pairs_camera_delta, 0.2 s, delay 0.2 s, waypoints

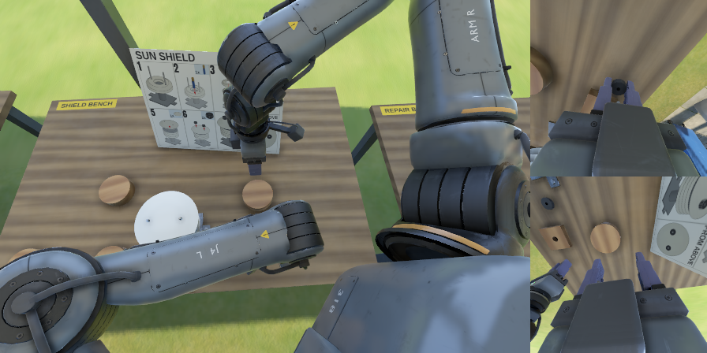R -26 -44 562, 0 39 92, -6 -92 39, 60. L 46 200 608, 0 39 92, 32 87 -37, 26. Camera 683, 0 -39 -92

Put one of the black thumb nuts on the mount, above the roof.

R: position x=+0 y=+0 z=-1 | L: position x=-3 y=-5 z=-10 rotation rx=-0.1 ry=-0.1 rz=-0.1 grip=-25
